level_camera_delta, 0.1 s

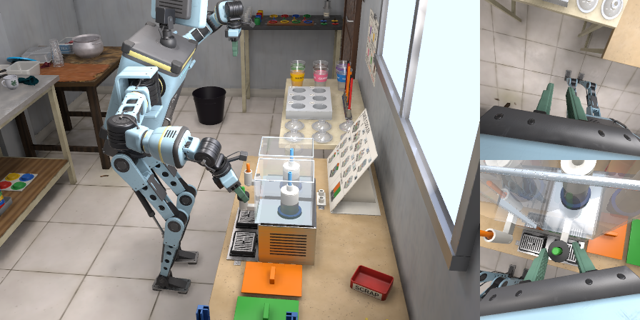R -20 880 1309, 48 86 16, 29 1 -96, 47. L -44 690 2255, 0 100 0, -13 0 -99, 25. Base. Camera 1109, -2 50 87, 100 3 0

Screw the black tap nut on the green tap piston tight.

R500500500499477500460 L500500500 B500500500
